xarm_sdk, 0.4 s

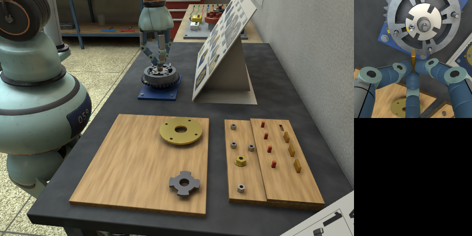R 306 73 976, 2 -5 -100, 100 -5 2, 3, tips 0 -9 147, 9 5 146, -8 4 146. Base. Camera 443 -610 1246, -11 82 -57, 99 11 -3
arm.set_servo_cartesian([305.8, 72.6, 975.8, 178.9, 2.6, 87.0])
arm.set_gripper_position(19)
arm.move_thumb(0.0, -9.3, 146.6)
arm.move_index(9.4, 5.3, 146.4)
arm.move_middle(-7.6, 4.3, 146.3)
base.move(0.0, 0.0, 0.0)

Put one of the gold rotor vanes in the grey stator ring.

arm.set_servo_cartesian([298.1, 86.2, 959.6, 179.2, 2.4, 87.9])
arm.set_gripper_position(0)
arm.move_thumb(0.0, -5.8, 145.0)
arm.move_index(5.4, 1.7, 143.8)
arm.move_middle(-4.7, 3.0, 144.2)
base.move(0.1, 0.0, 0.0)
